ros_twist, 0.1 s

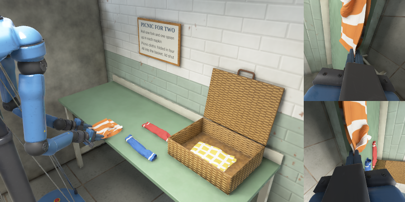R 403 -113 837, 87 3 -50, 50 1 87, 5. L 408 51 837, 86 -3 -50, -50 2 -86, 7. Base. Camera -203 -1284 1772, 59 65 -47, 73 -68 -3

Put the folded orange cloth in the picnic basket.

right_twist: {linear: {x: 0.013, y: -0.001, z: 0.054}, angular: {x: -0.03, y: 0.16, z: 0.00}}
right_gripper: {position: 0.005}
left_twist: {linear: {x: 0.009, y: 0.000, z: 0.051}, angular: {x: 0.01, y: 0.16, z: 0.00}}
left_gripper: {position: 0.004}
cmd_vel: {linear: {x: 0.000, y: 0.000}, angular: {z: 0.00}}
